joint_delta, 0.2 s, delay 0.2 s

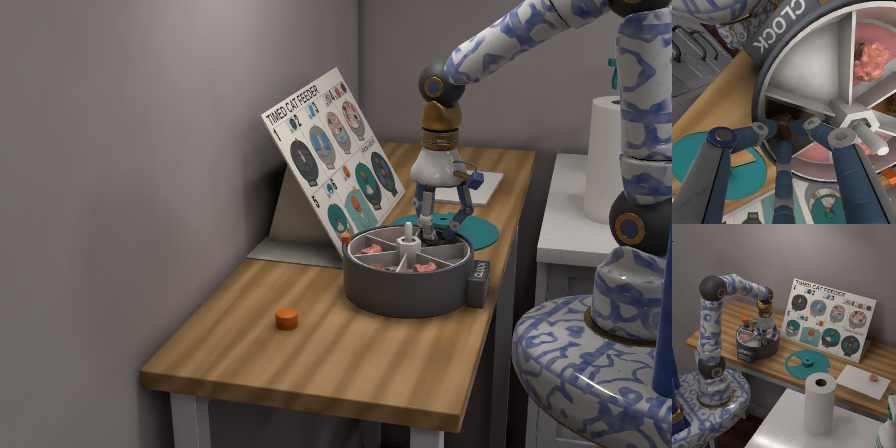R joints 6 2 20 124 0 54 -31, 382 84 81, 1 1 -100, 70 71 1, 18, tips 0 -17 146, 14 8 146, -15 8 146. Torso joints 512. Base. Camera -459 1245 641, 63 -69 -36, -74 -67 -2

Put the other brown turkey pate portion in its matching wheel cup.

R495504504496499505505499t500500500i499499500m501499500 B500500500
